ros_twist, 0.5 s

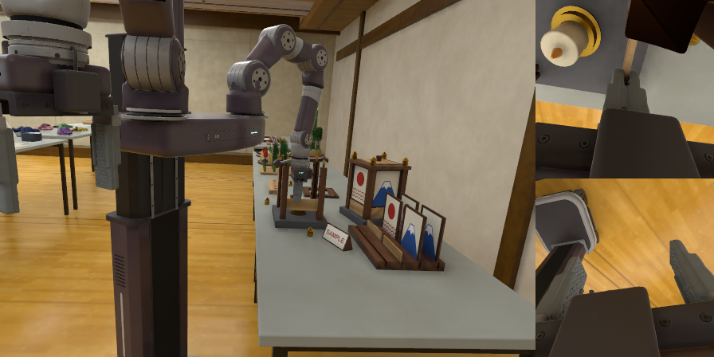R 238 -499 349, 0 0 -100, 0 -100 0, 94. L 160 410 110, 0 1 -100, 49 -87 -1, 4. Base. Camera 570 -701 443, -42 88 -22, 89 44 5

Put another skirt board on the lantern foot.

right_twist: {linear: {x: 0.000, y: 0.000, z: 0.000}, angular: {x: 0.00, y: 0.00, z: 0.00}}
right_gripper: {position: 0.094}
left_twist: {linear: {x: -0.001, y: 0.000, z: -0.020}, angular: {x: 0.00, y: 0.00, z: 0.00}}
left_gripper: {position: 0.000}
cmd_vel: {linear: {x: 0.000, y: 0.000}, angular: {z: 0.000}}
